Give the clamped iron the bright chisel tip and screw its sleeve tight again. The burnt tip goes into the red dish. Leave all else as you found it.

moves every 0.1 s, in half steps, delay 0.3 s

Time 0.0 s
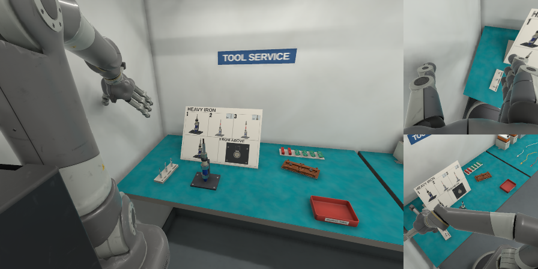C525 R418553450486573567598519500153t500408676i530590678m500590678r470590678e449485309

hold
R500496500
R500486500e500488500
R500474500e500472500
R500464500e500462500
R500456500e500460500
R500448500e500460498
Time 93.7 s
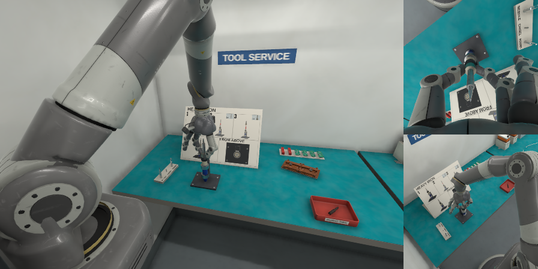C525 R497604432500600500450500587017t500478675i530598675m500518677r470597675e491472356

R498498500500604500500e473490512
R496498499500606500500
R496498499500606500500
R498498502500604500500
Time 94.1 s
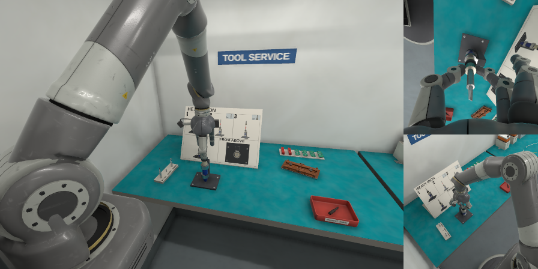C525 R497604432500600500528500596017t500478675i530594677m500518677r470595676e485470359

R498498502500604500500
R498498502500604500500e473498512
R498498502500604500500
R498498502500606500500
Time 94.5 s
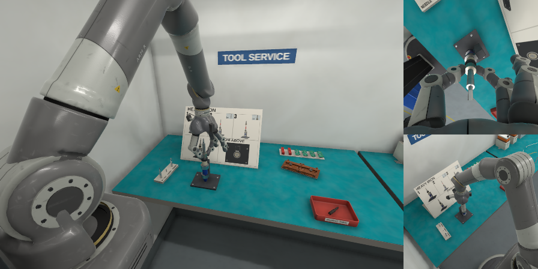C525 R497604432500600500584500554017t500478675i530594677m500518677r470595676e479468361

R498498502500604500500
R497498503500604500500
R500498502500604500500
R500498502500604500500e473500512
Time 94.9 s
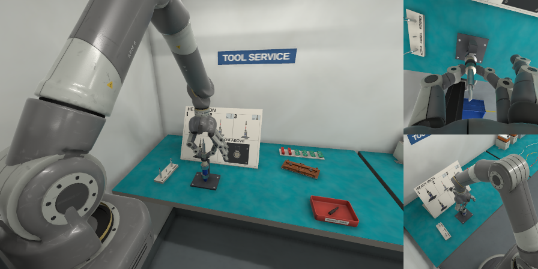C525 R497604431500600500597500476017t500478675i530594677m500518677r470595676e472468364

R500498502500606500500
R500500502500606500500
R498500502500606500500
R498500502500596500500
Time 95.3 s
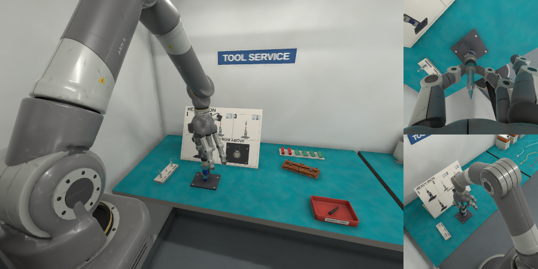C525 R497604432500600500540500409017t500479675i530594677m500519677r470595676e463468368

R496500501500556500500
R491500502500516500500t500520491m500465482
hold
R489500504
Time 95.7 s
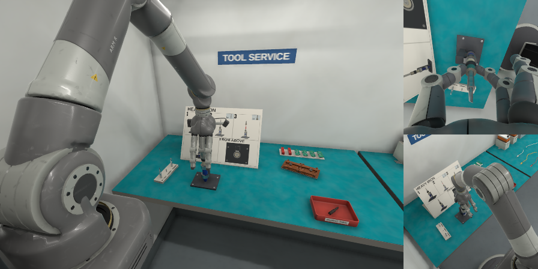C525 R498604431500600500469500405016t500480674i530594677m500519678r470595676e457469371

Rt500514495m500474489
Rt500504499m500492498
Rt500499500m500501500
R491500504t500498500m500502500
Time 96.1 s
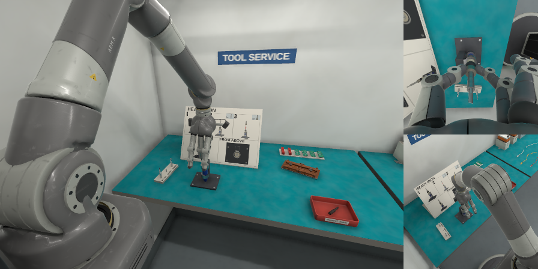C525 R498604431500600500466500406016t500480674i530594677m500519678r470595676e457469371

R493494503500496500500t500497499m500502499
R498468500t500496499i500502499m500504499r500502499
R500440500t500485500i500516492m500514499r500515492e497472467
R500428498t500477501i500520488m500521500r500517491
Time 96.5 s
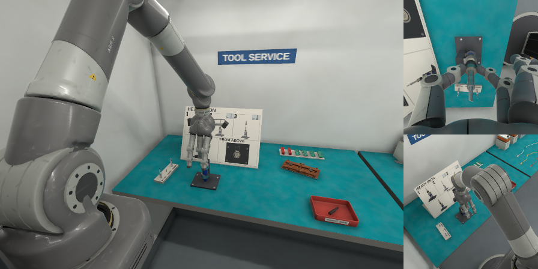C525 R497604432500600500466500406021t500478675i530594677m500522679r470595676e457469371

R499428496502492500500t500472501i500521487m500526500r500516490
R494428488512458492500t500471501i500514490m500527501r500515489
R491426477522424482500t500471500i500511491m500527500r500513490
R484428460526408475500t500470500i500507494m500527500r500509493
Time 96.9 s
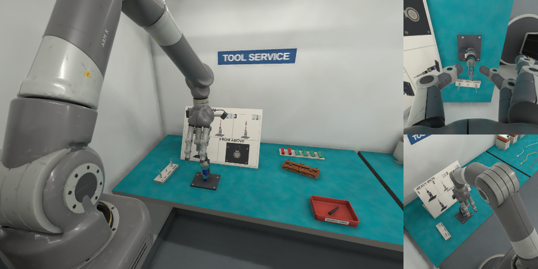C525 R497591432501600501468501405052t500462675i530609669m500537678r470609669e455462363

R480436450521402472500t500470499m500527499r500505496
R475446445506402475500t500476500m500524499
R476452443493404476500
R474458441489408477500m500507500r500501499
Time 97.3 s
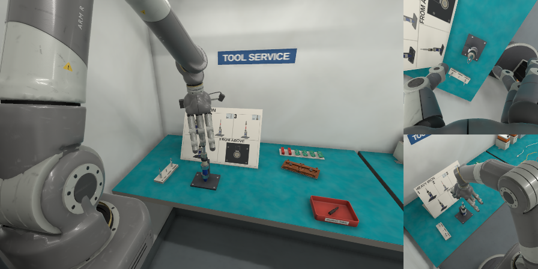C525 R495577427508598517518515403110t500433676i530622659m500566679r470622659e453452344

R475466445488418481500t500496499
R485482468492452490500
R498496491
Rt500499500
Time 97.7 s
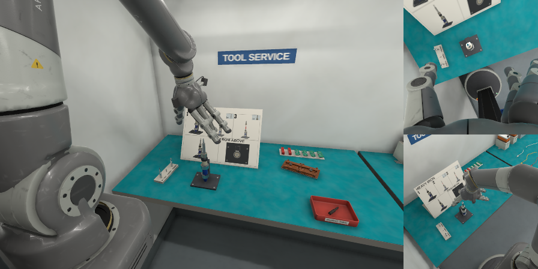C525 R490566415511596525581506442153t500410676i530625657m500591678r470624657e448445322

hold
hold
hold
hold
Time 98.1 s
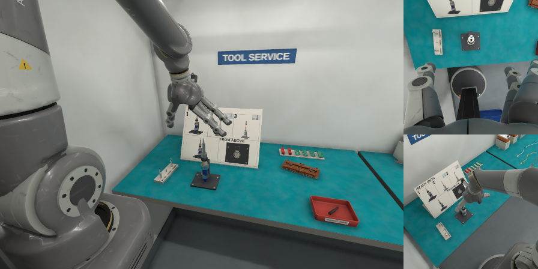C525 R488564411510596524592500460153t500407675i530624657m500591678r470624657e447445317

hold
hold
hold
hold
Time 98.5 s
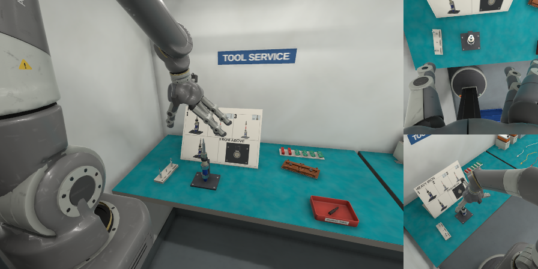C525 R488564411510597524592500460153t500407676i530624657m500591678r470624657e447445317

hold
hold
hold
hold
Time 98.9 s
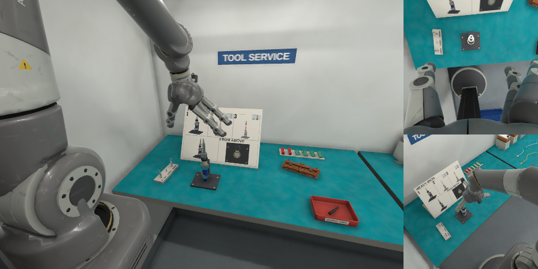C525 R488564411510597524592500460153t500407676i530624657m500591678r470624657e447445317

hold
hold
hold
hold
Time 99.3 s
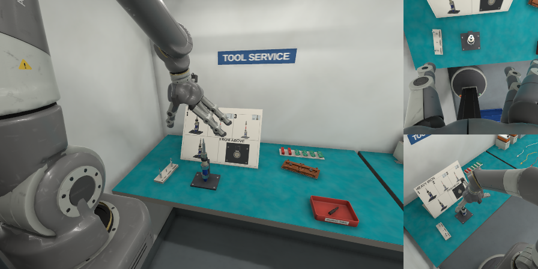C525 R488564411510597524592500460153t500407676i530624657m500591678r470624657e447445317

done
